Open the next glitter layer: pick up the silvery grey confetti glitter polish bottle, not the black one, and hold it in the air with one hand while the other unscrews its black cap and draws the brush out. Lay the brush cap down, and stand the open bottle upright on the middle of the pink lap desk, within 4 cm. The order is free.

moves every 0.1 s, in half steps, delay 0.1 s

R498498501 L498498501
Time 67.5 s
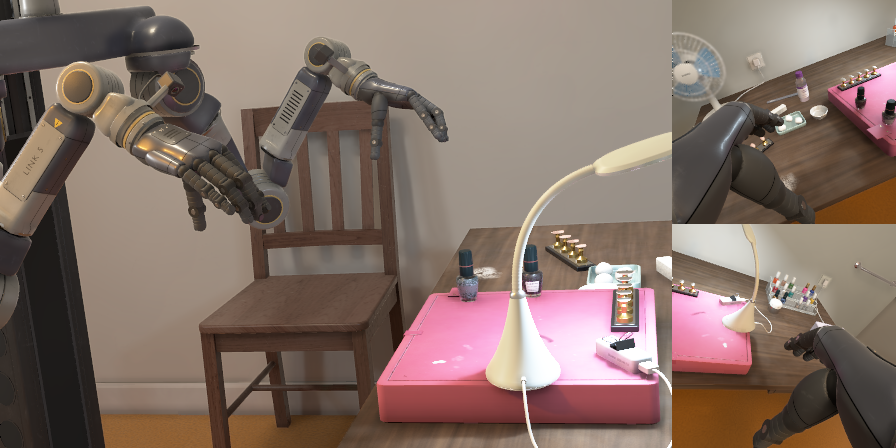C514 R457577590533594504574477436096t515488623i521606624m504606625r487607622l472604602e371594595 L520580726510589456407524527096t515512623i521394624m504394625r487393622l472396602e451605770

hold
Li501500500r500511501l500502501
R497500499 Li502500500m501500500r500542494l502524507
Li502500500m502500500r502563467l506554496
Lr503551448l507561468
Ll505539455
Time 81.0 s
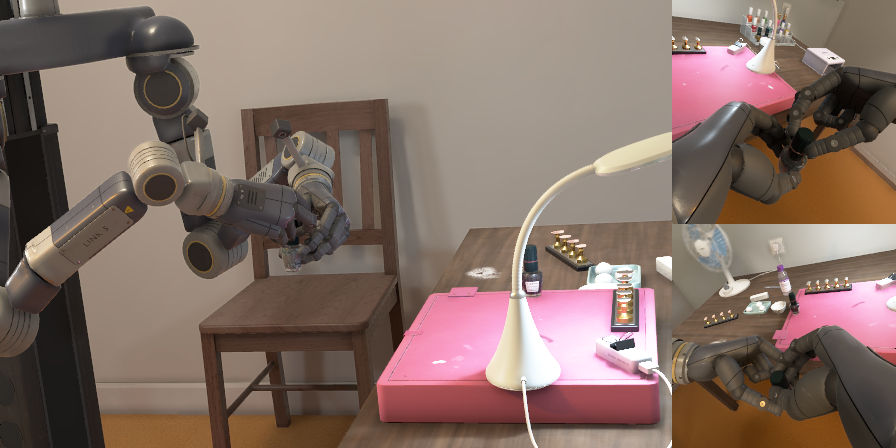C514 R471594645521562576596500473012t517536624i523564624m507563624r490542556l478541551e371609611 L473604647449557436422500562022t515473624i523434626m507438625r490457556l478458551e431620740

Rt499509497i500496499m500496499 Lt503466486i498521492m499514493
Rt500499500i500501500m500501500
Rt500498500i499502500m501502500 Lt502467487
Rt500498500i499503500m500503500
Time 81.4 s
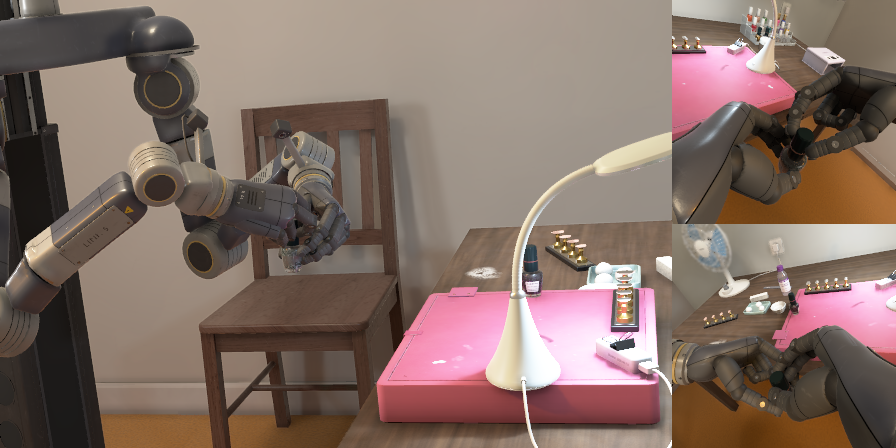C514 R471594645522562576596500473016t517534624i523565625m506564624r490542556l478541551e371609611 L473604647449557436422500562022t515473624i523435626m506438625r490457556l478458551e431620740

Rt500497500i500504500m500504500
Ri500502500
Ri500498500m500499500
L499498503500498500500t504468488i498520493m499514494
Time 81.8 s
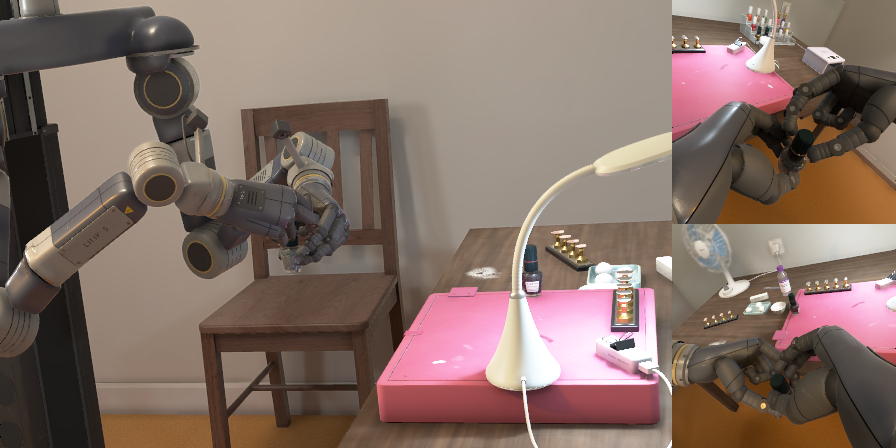C514 R472594645522561576596500473023t516530624i523568625m506568624r490542556l478541551e371609611 L473604647449557436422500562022t513473624i523435626m506438625r490457556l478458551e431620740

R497498504493506504500 L499498503500490500500
R497494504483514506500 L496498502500480500500
R496492506471522510500t500498500r500499501l500499501 L492500502500466500500
R497490508464528514500t500497500r500499502 L490500503500454500500t506468488m500514493
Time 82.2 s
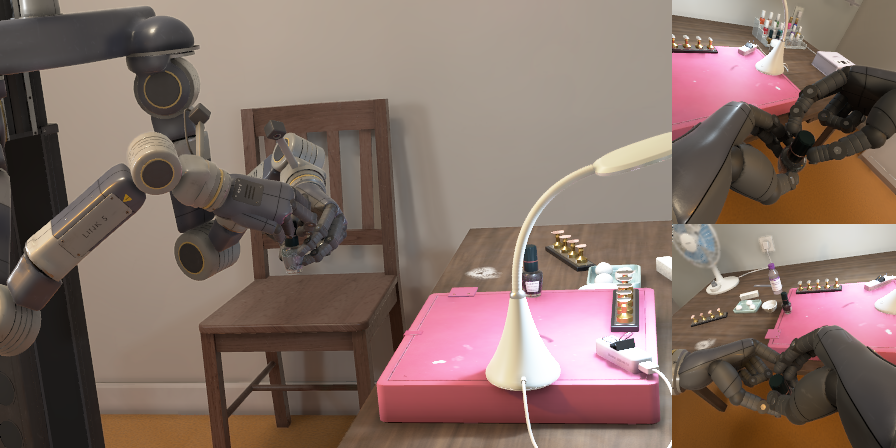C514 R472593645525568569594500466020t516530624i523565625m506565624r490542556l478541551e372608610 L473604647456557430415500553022t512473624i525435626m506437626r490457556l478458551e427621740

R498490510460532518500e561452465 L489500505500450500500t507468488
R498492510462532522500t500498500i501501500m500501500r500500502l501500502e578442467 L491498505500448500500
R502496508463532524500t499498500m500502501l501498503e589438481 L492498502502448499500t507468488
R504498507465532524500t499499500i501502501r500499506l501499505e592438496 L492498502501452497500
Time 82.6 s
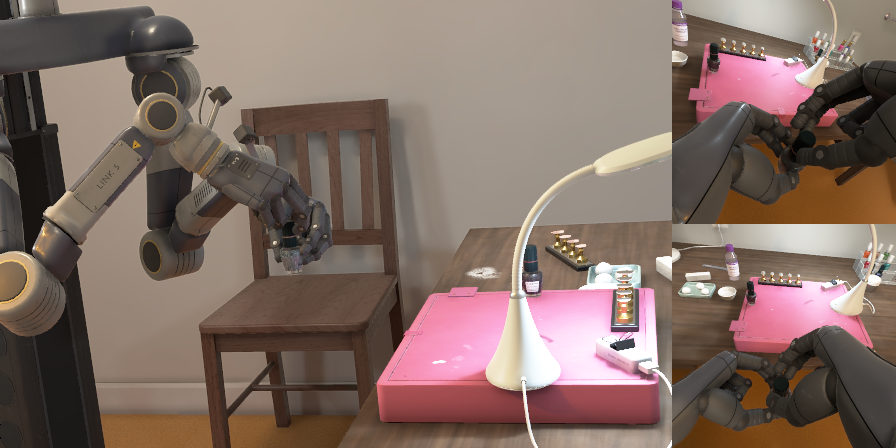C514 R471593646526588540583500445024t516527624i523566625m506566624r490541559l478540553e384599604 L472604647485557419402499518022t513473624i525435626m506437625r490457556l478458551e411620741

R503498505474526520500 L495498503499462498500
R498498505482516514500i500501500m500501500l501500503 L496498502500472500500
R497498504490508507500r500500502l500500502 L498500501500484500500
Rr500500502l500500502
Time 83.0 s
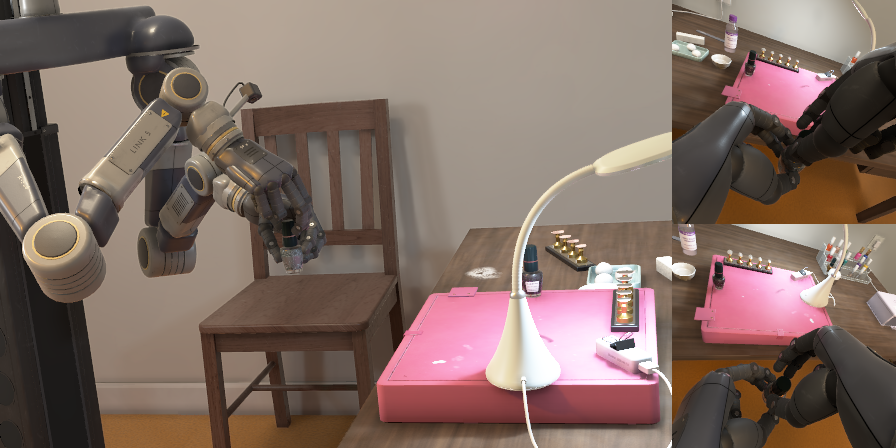C514 R472593646519596519573499432026t515526624i524567625m506568625r490540564l479539558e400588605 L472604647506557418400500492022t513473624i525435626m506438625r490457556l478458551e408620743

Lt507468488m499514494
hold
Rt500504500i500497500m500496500
Rt500505500i500496500 Li495521492
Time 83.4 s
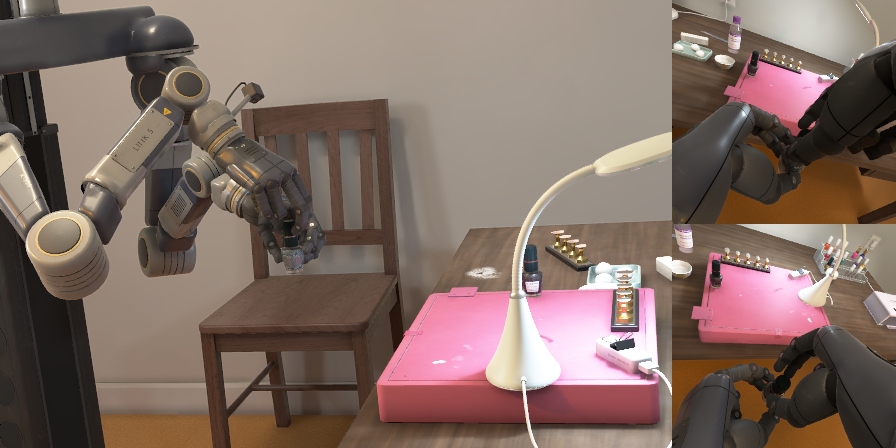C514 R472593646518597519573499431026t515526624i524567625m506568625r490540566l478539559e401587605 L472604647507557418400500491022t514473624i525435626m506438625r490457556l478458551e409620743

Rt500505500i500496500m500495500
Rt500504500i500496500m500495500
Rt500504500i500496500m500498500
Rt500504500i500496500m500501500
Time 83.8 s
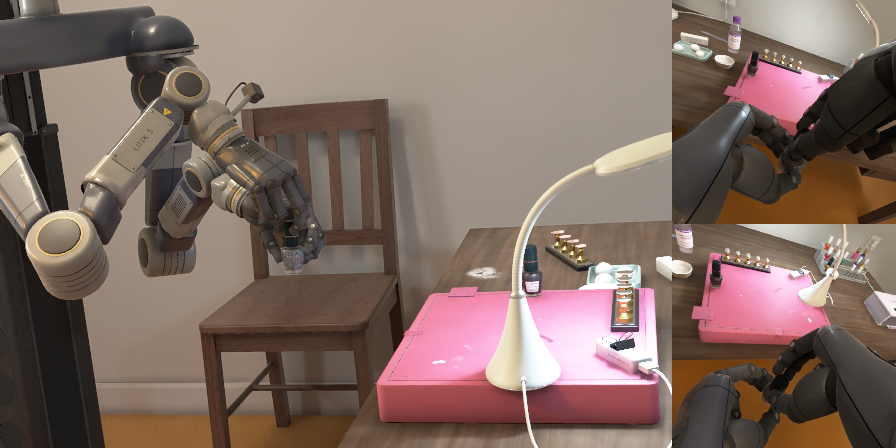C514 R472593646518596519573499431016t515532624i524562625m507563626r490540566l478539559e401587605 L472604647507557418400500492022t515474624i523435626m506438625r490457556l478458551e409620743

Rt500508498i499497499m500495498r500500499l501500499
Rt501515494i499494497m499490496r500500497l501500497
R498500501500498500500t502519492i498491496m499488495 L498498501500502500500
R500500500501488502500r500500497l501500497 L501498502500512500500
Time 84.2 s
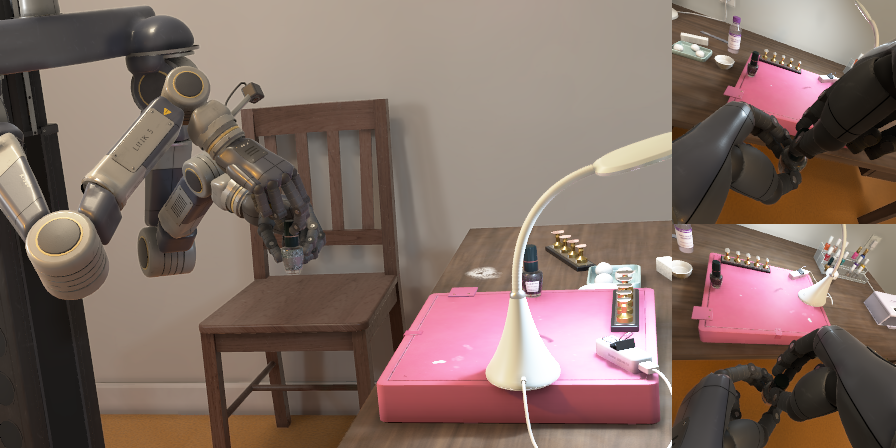C514 R472593646518597519573499431012t515535624i524561625m506563625r490540564l479539558e401587605 L472604647507557418400500492022t515474624i523435626m506438625r490457556l478458551e408620743

R500500500501476502500t502519493m500489495r500500497l501501498 L504500500500524500500
R500500500500462500500t502519492i499491497m500488495l501501498 L506500499500538500500
R500500500500450500500t501520492i499490497r500500497l500500498 L506500499500548500500
R500498500500442500500t501521492l500500498e465502475 L508498498500558500500
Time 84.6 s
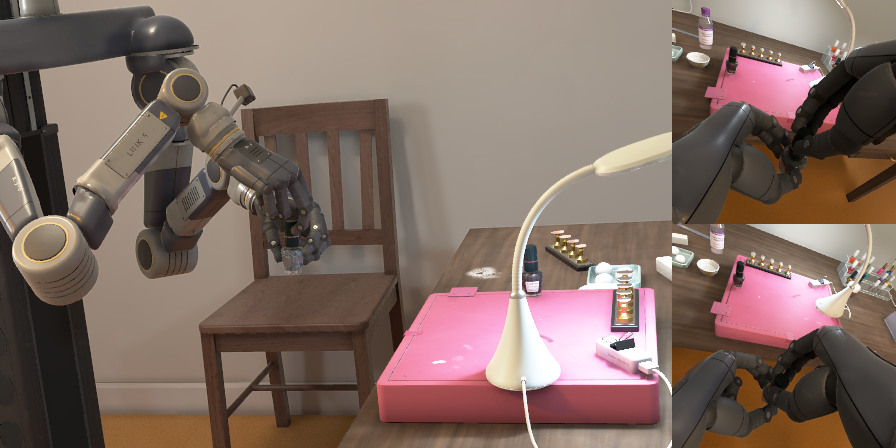C514 R472593646513597522586500449011t516535623i524561625m507562625r490540561l479540555e398588603 L472604647489557419401500514022t516474624i523435626m506439625r490457556l478458551e409620742

R501498502502436499500r500501497l500500498 L507498496500564500500
R501498502502430499500t501521491i498489496m499487494l500501498 L506498495500570500500e613498497
R501498502500426500500t501523490i497488495m499486494r500501498 L505498493500576500500e634486504
R501498502500422500500r500501498l500501499 L504498494500580500500e642470502
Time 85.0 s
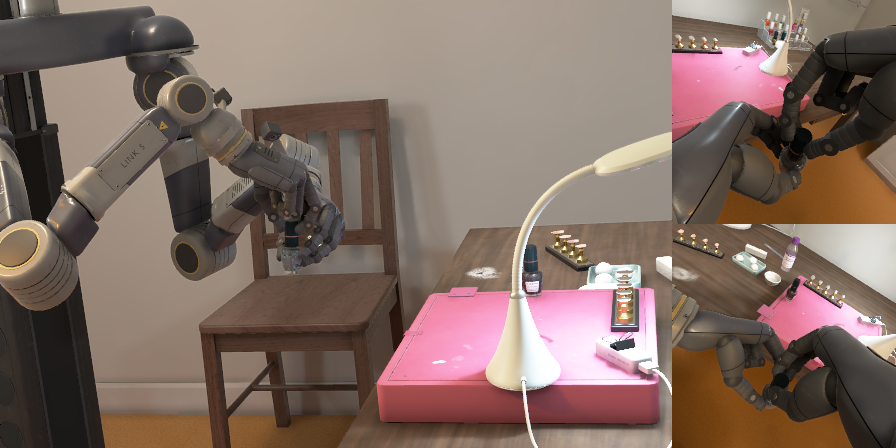C514 R472593645500597526600501497011t517536623i524561625m506562625r490541558l479540552e391588598 L473604646452558434419500559022t515474624i523435626m506439625r490457556l478458551e426621740

R502498504502420499500t501524490l500501499 L502498490499580503500
R502498504501418497500t501525489i498487495r500501499 L501498488499580503500t504467488i498520493m500512495
R502498504499418498500t500526488i499486495m499486493r500502499 L499496489500580500500
R500498504500420500500t500527488 L496496488500578500500
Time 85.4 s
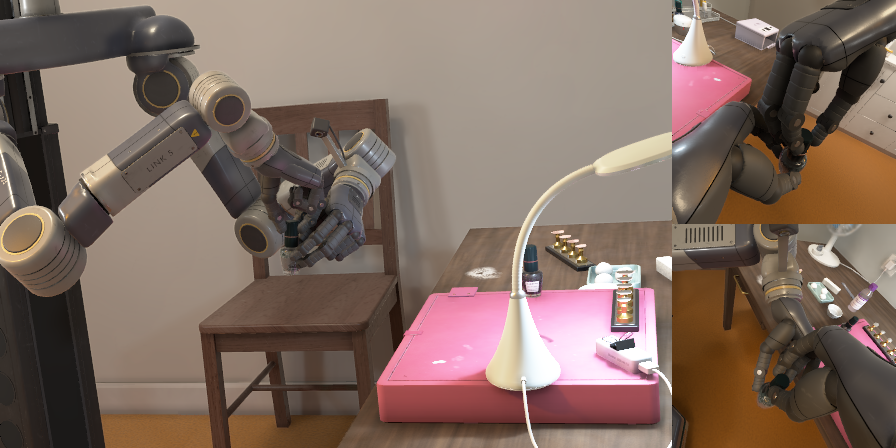C514 R472593645485596522584500554010t517535623i523561625m506561625r490542556l478541551e394583597 L473604646422557474468500595022t514474624i523435626m506438625r490457556l478458551e456612738

R500498504500422500500 L496498488500576500500
R500498504501426497500t499526488 L495498489500572500500
R497498504501436497500 L494498492500562500500
R497498504499450498500 L495498494500546500500
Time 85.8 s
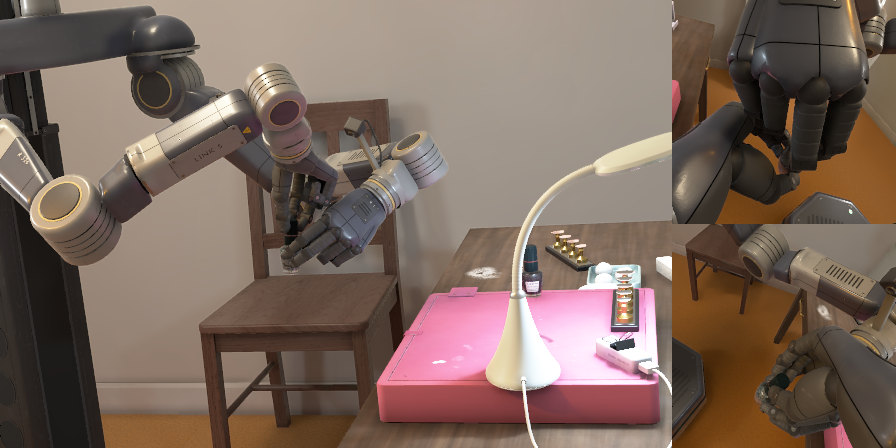C514 R472592646476596512542499591010t517536623i524560624m505561625r490543556l478541551e406575601 L473604645420557519523500597022t512474624i523436625m506438625r490457556l478458551e475595722

R497500504498464501500t499525489i497488496 L494498496500532500500t508466487m499513494
R496500502498478501500 L496498500502520499500
R496500502497490499500
Rt498524489m500487493
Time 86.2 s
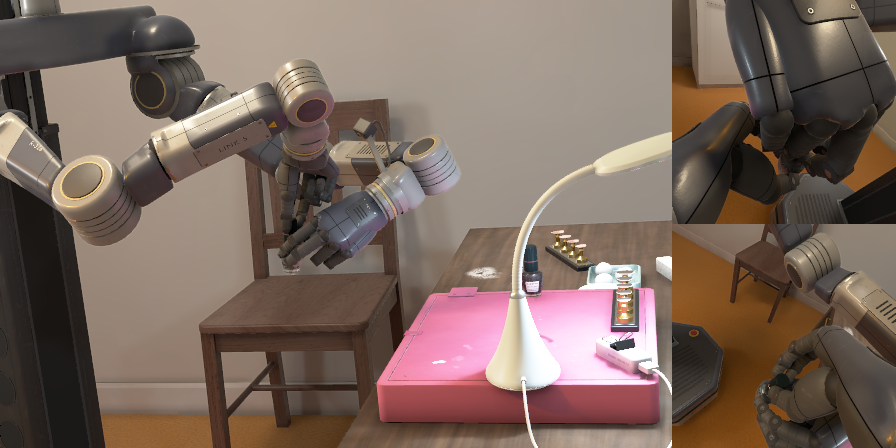C514 R472592646474596507520499598010t517535624i523560625m505561625r490543556l478541551e413570605 L473604645426556536544500590022t512474624i523436625m506438625r490457556l478458551e478585710

L496500502500500500500
hold
hold
Rt499514495i499494498m500493497 L498498501
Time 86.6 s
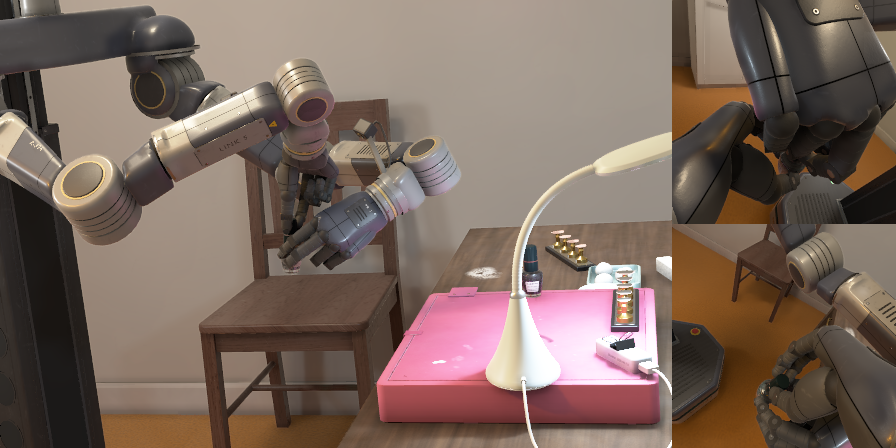C514 R472592646475597506520499598010t516535623i523560625m505561625r490543556l478541551e413570605 L473604645426556536544500590022t513474624i523436625m506438625r490457556l478458551e478584710

Rt500501500i500499500m500499500
Rt500499500i500502500m500501500
R498500501t500498500i500503500m500503500
Rt500498500i500504500m500504500
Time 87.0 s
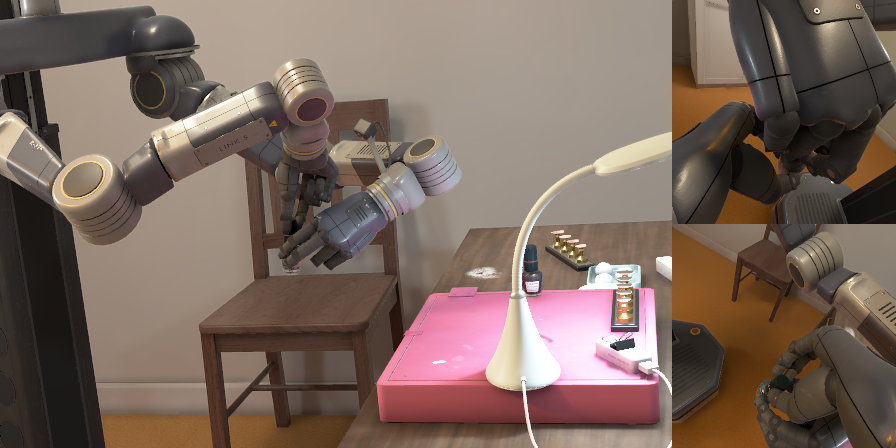C514 R472592646475597505520500598014t516532624i523561625m505562625r490543556l478541551e413570605 L473604645426556536544500590022t513474625i523436626m506438625r490457556l478458551e478584710

Rt500495500i500506500m500505500r500499502l500499501
Rt499494500r500498504l500499503
Rt499495500i500503501m501502500r500496505
Rr500498506l501499505
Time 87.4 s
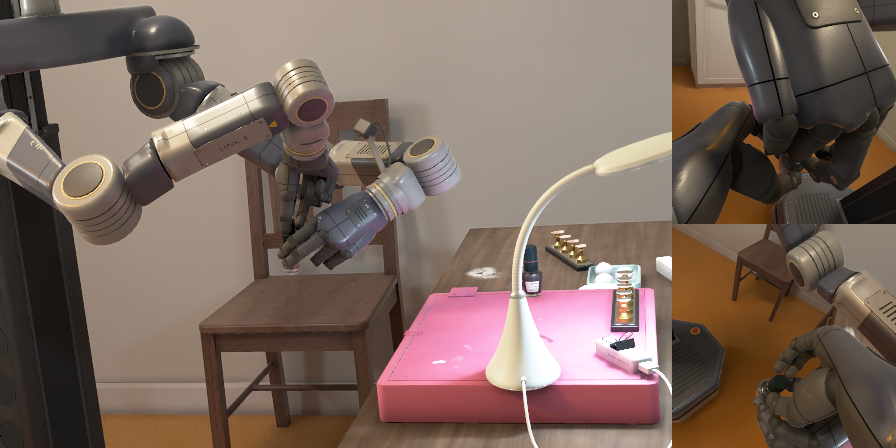C514 R472592646475597505520500598025t516527624i523567625m505567625r490542558l478540553e413570605 L473604645426556536544500590022t515474625i523435626m506439625r490457556l478458551e478584710

Rt499499500
R497498499500508500500r500501503l500500503 L498500501499494498500
R497498499500522500500r500500502l500500502e482506482 L499500503499480498500
R497498499500540500500r500500502l500499502 L499500507502460499500
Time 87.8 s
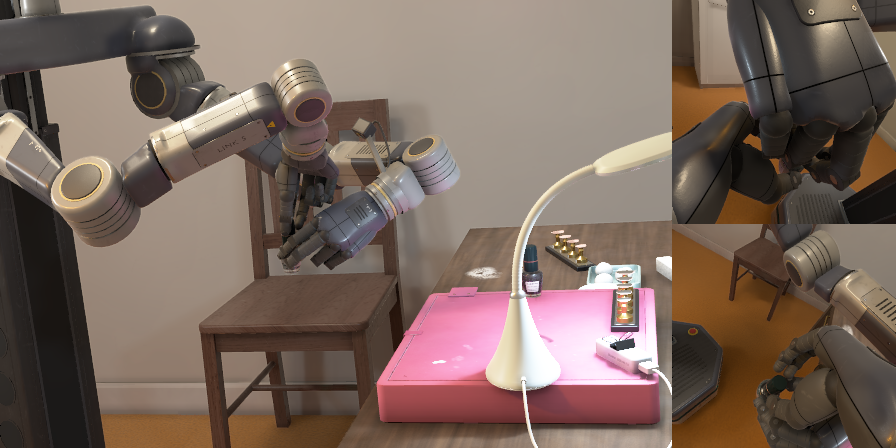C514 R472592646475597507524500597027t515525624i523568626m506567625r490540564l478540557e412571605 L473604645425557534541500591022t515474625i523435626m506439625r490457556l478458551e478585711

R497496499500562500500l501499502 L501500511502438499500e470572591
R495496498500578500500 L500500513500422500500
R495496498500588500500 L497498515498414501500
R495498498500592500500r500500501 L494496514498408501500
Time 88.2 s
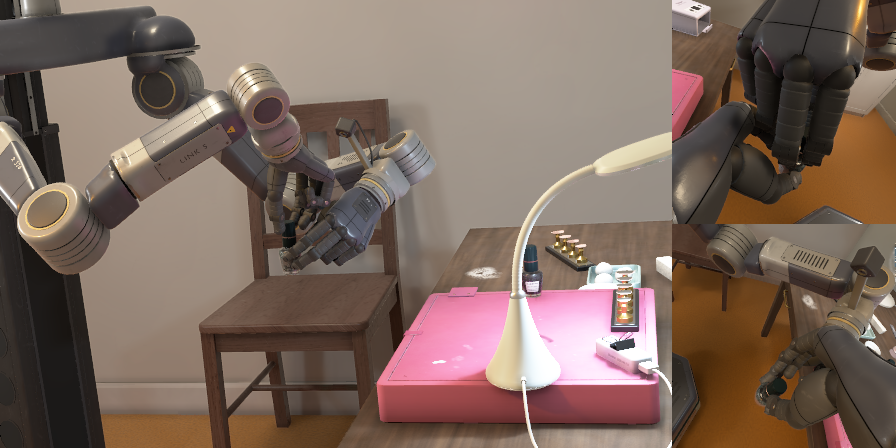C514 R472592646481597517567500574027t515525624i523568626m506567625r490540565l479539559e402577598 L473605646418557494492499600022t515474625i523435626m506439625r490457556l478458551e471600729

R495498498500598500500 L493496513500404500500
R493498499500600500500 L490496512500402500500
R494498501502592499500e482516500 L488496511500410500500
R496500500502582499500 L488496508499420498500
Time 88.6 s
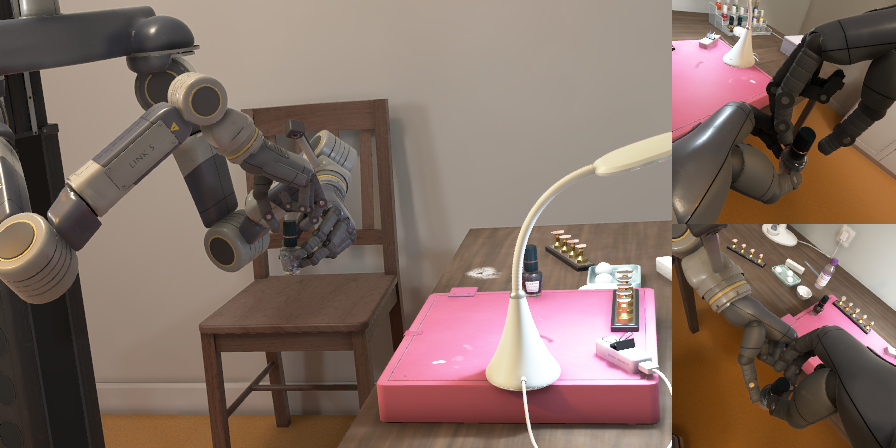C514 R472592646497597526599500510027t515525624i523568626m506567625r490540566l479539559e392585596 L473604646443557441428499569022t515474625i523435626m506439625r490457556l478458551e441618740

R497500499500576500500 L489498505500428500500i498520492m500511495
R496500502500568500500 L488500504500436500500
R497502504500560500500 L488502504502442499500
R497502504500554500500e534490519 L488502504502446499500
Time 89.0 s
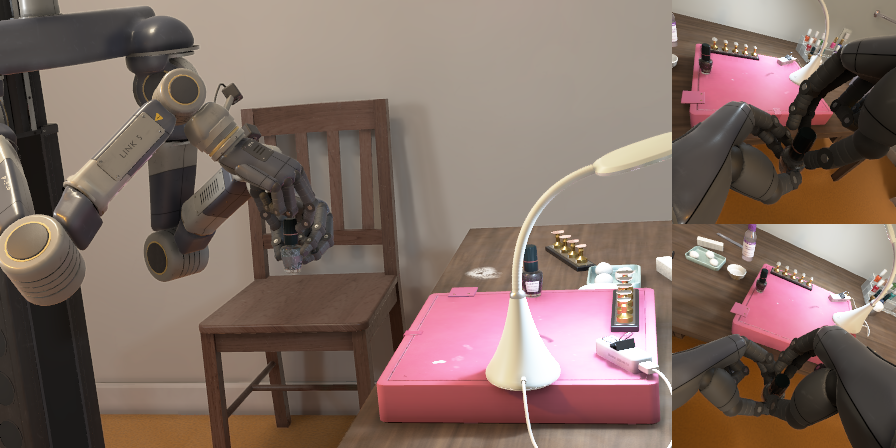C514 R471592645511596524590500457027t515525624i523567626m506567625r490540566l479539559e394587599 L473604647481557420403500523022t515474625i524435626m506439625r490457556l478458551e413621740

R499500503500546500500 L492500502500454500500
R498500501498534501500 L496498502499466498500
R498500501498518501500 L499498503500482500500
hold
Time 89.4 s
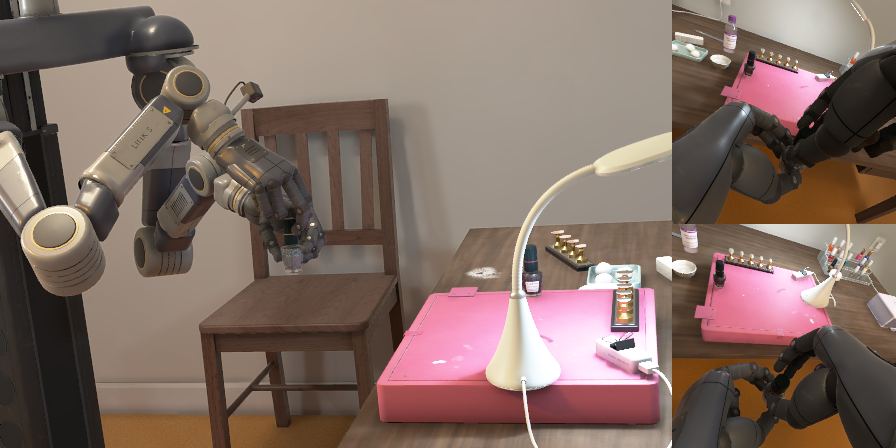C514 R472592646518597519573500432027t515525624i523567626m506567625r490540566l479539559e401585603 L472604647506556418400500493022t515474625i525436626m506439625r490457556l478458551e407620742

hold
Rt500501500i500497500m500499500 L498500501
Rt500509500i500494500m500495500
Rt500510500
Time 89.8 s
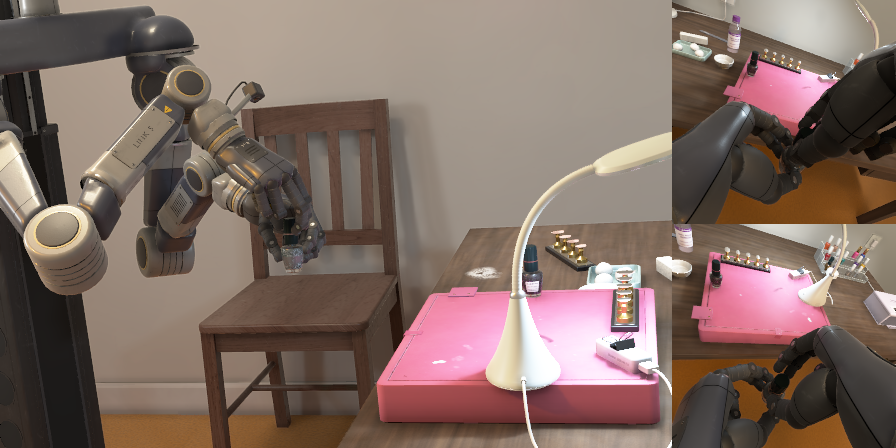C514 R472592646518597519573500431025t515526624i523566626m506567625r490540566l479539559e401585603 L472604647506557418400499492022t515474625i525436626m506439625r490457556l478458551e408620742

Rt500504500i500494499m500495500
Rt500501500i500496500m500495500
Rt501507498i500495499m500496499r500500499
Rt502521493i499491497m499492496r500500497l500500498
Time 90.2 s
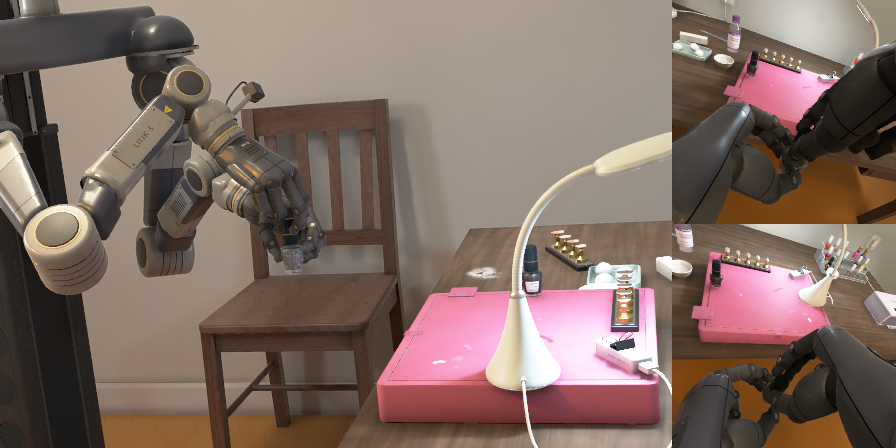C514 R472592646518597519573500431015t515531624i524561626m506562626r490540566l479539559e401585603 L472604647506557418400499492022t515474625i525436626m506439625r490457556l478458551e408620742

Rt504531486i498487494m499488493
Rt503528488r500500497l501500497
R498498501500492500500t503528488i497486495m500486494r500500497 L500500500500508500500
R498498501500480500500t503523491i497488496m500487495l501501497 L502500499502518499500
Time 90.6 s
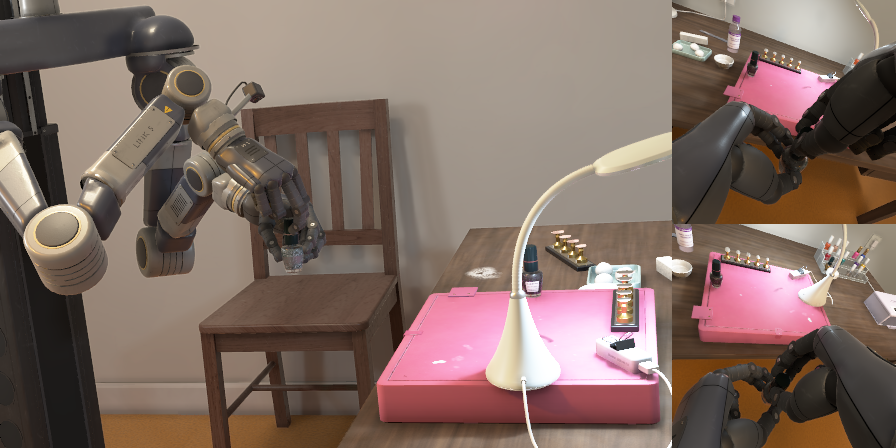C514 R472593646518597519573500432011t515535623i524559625m506562625r491540563l479539557e401585603 L472604647506557418400499493022t516474625i525435626m506439625r490457556l478458551e408620742

R500498500501466502500t502519493i498490497m499489496r499500497 L504502500502534499500
R500498500503452501500t502518494l500500498 L506502499500548500500
R500498500502444499500t502516495i498491497m499490496r500500497l500500498e462502474 L506500499500556500500
R500498500499438498500t502515495m500491496l500500498 L504498495500562500500t504467487i496521492
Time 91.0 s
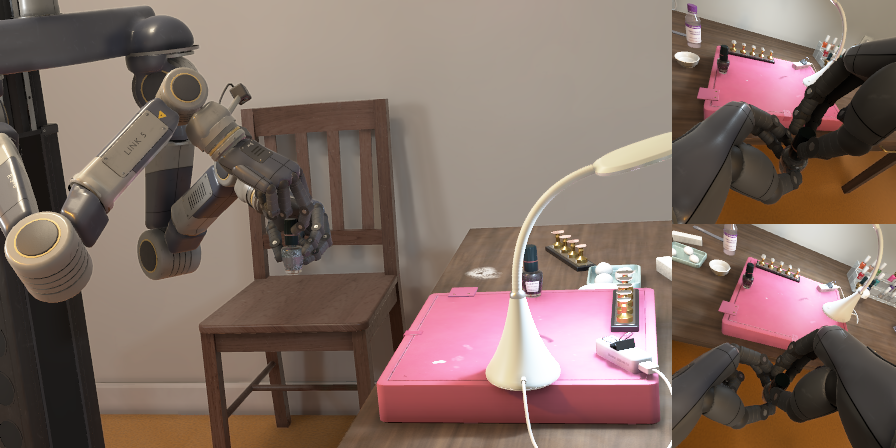C514 R472593646511597524590501456011t515535624i524560625m505562625r490540560l479540554e396586600 L473604647482557420402499521022t516474625i525435625m506439625r490457556l478458551e410620741

R502496499500432500500t501514495i498492497m501492497r500501498 L506498495498568501500
R503496501500426500500m500493497l500501499 L505498493498574501500
R503496501502422499500t500513495m500493497r499501499l500501499 L505498493500578500500e642474506
R501496502502420499500t500513496r500501499 L503498492500580500500e644458501
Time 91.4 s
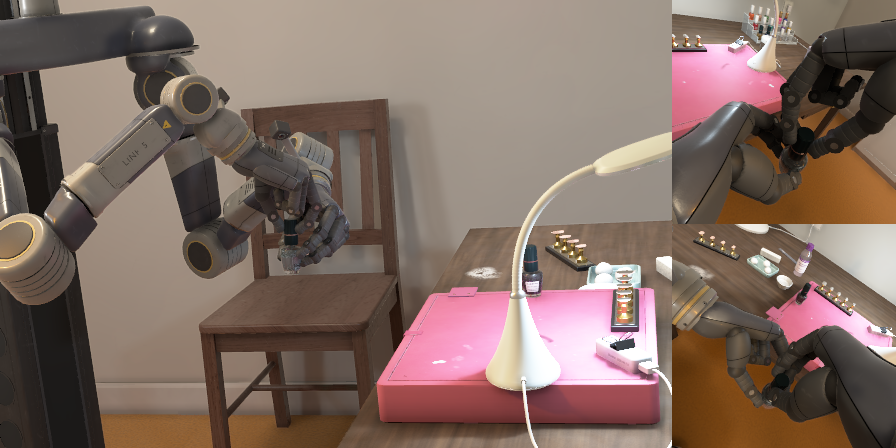C514 R472593646497597526600501507011t516534624i524560625m506562625r490541558l479540552e391586596 L473604646445557440426499567022t515474624i524436625m506439625r490457556l478458551e431620740

R502498504501420497500t500514495r500501499l500501499 L500498491500580500500
R502496504501420497500t501516494i499491497m500492496r500501499 L498498487498580501500
R500496504499420498500t501518494m500491496r500501499 L498498487498580501500
R500498504499420498500t501521492i498489496m500490495r500501499 L496500488500578500500
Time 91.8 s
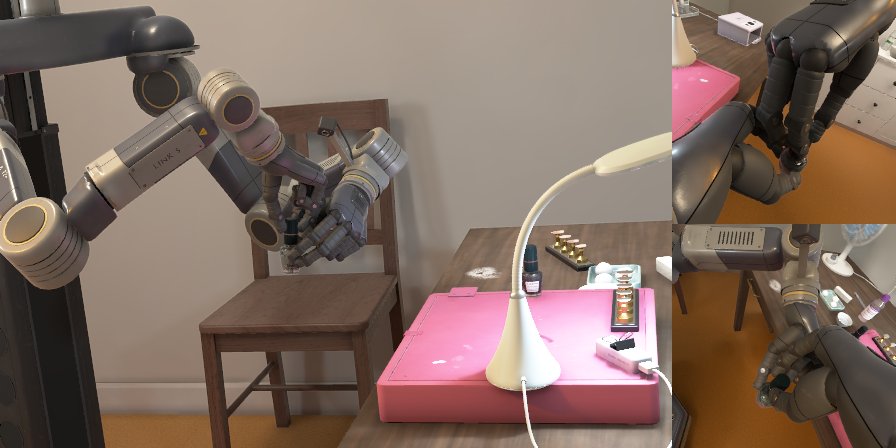C514 R472592645483596521578500562011t516534624i524560625m506561625r490542556l478541551e396581596 L473604646420557482478500598022t515474624i524435625m506439625r490457556l478458551e461609736

R500498504500422500500t501524490i497488495m500488494r499501499 L495500489500574500500
R498496505500432500500t501525490i497487495 L493498490500564500500
R497496504500446500500 L494498492500552500500
R497494504500460500500r500501500 L494500496500536500500
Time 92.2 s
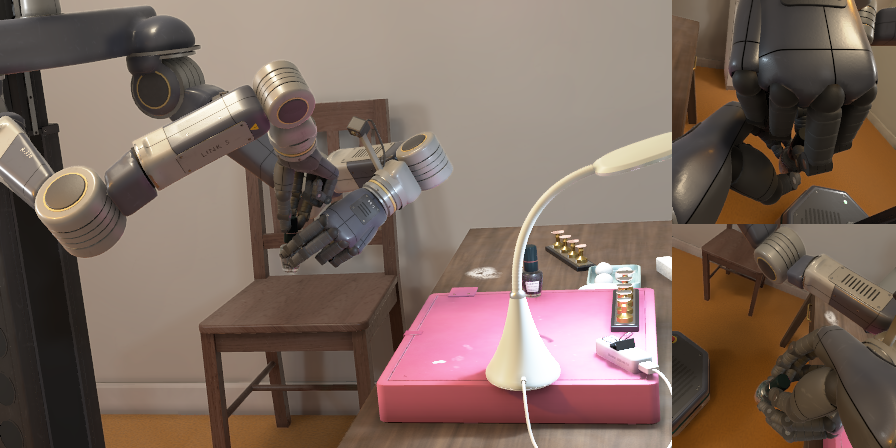C514 R472592646476596510535499594011t516534624i524559625m507561625r490543556l478541551e408573601 L473604645422557525530500595022t514474624i524436625m506438625r490457556l478458551e476592719

R496492502497474499500t501524490i498488496 L495500498502524499500
R495490503497486499500t501523491i498489496m499489495
R496490502t502522492e506484499
Rt502521492i498490496m499489495 L498500501499500498500
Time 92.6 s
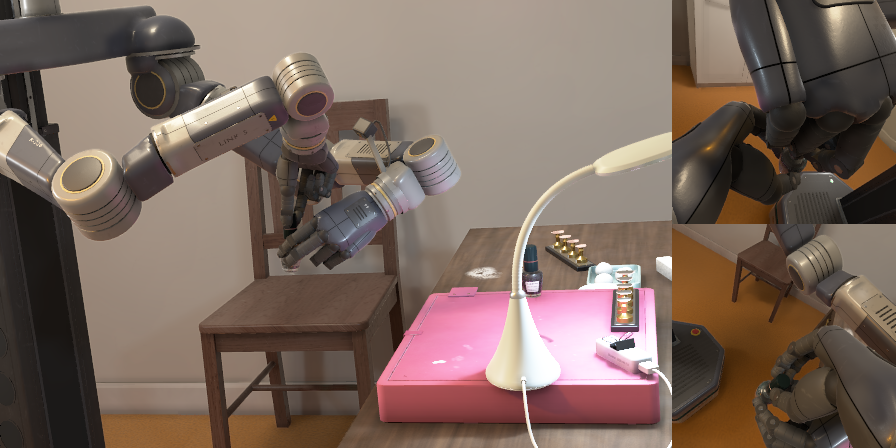C514 R472590646475597506519499598011t515534624i524559625m507561625r490543556l478541551e413568604 L473604645426556537544500590022t514474624i524436625m506438625r490457556l478458551e478584710

Rt502520493
Ri498491497m499490495
hold
Rt502520493 Lt504465487i497519494m499516493
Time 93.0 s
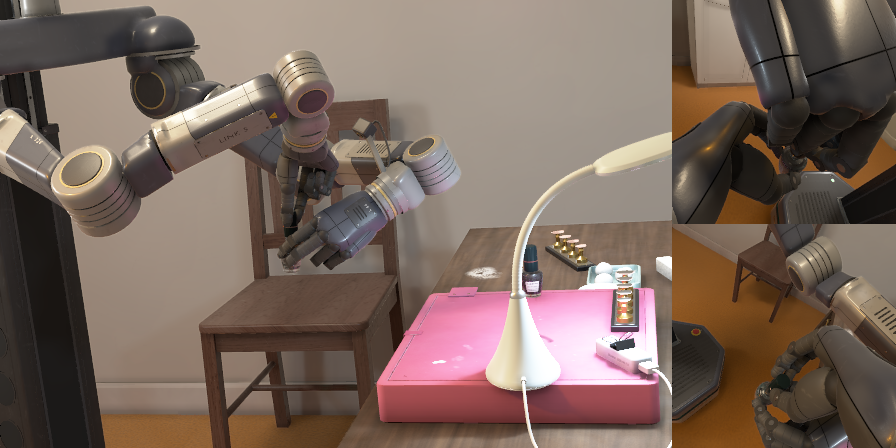C514 R472590646475597505519500598011t514534624i524559625m507561625r490543556l478541551e413567604 L473604645427557537545500589022t514474624i524436625m506438625r490457556l478458551e479584710

Rt502519493
hold
hold
Lt505465486i497521493m499517492
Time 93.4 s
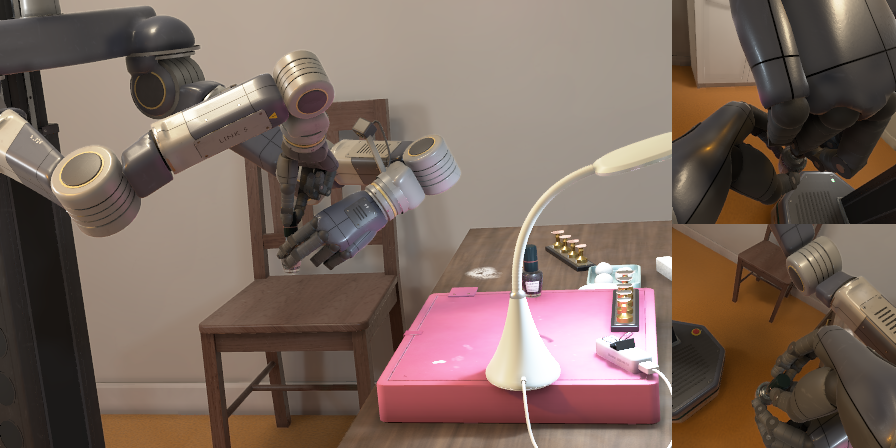C514 R472590646474597505519500598011t515535624i524559625m506562625r490543556l478541551e413567604 L473604645427557537545500590022t513474624i524435626m506438626r490457556l478458551e479584710

hold
hold
hold
hold
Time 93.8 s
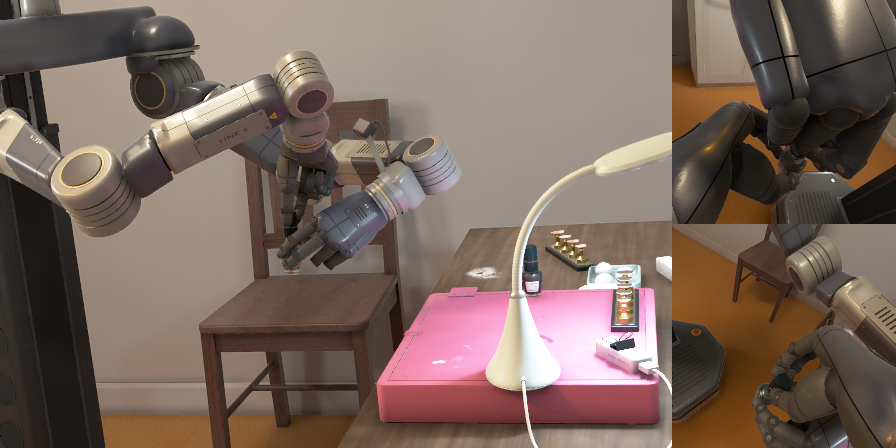C514 R472590646474597505519500598011t515535624i524559625m506562625r490543556l478541551e413567604 L473604645427557537545500590022t512474624i525436626m505439626r490457556l478458551e479584710

hold
hold
hold
hold
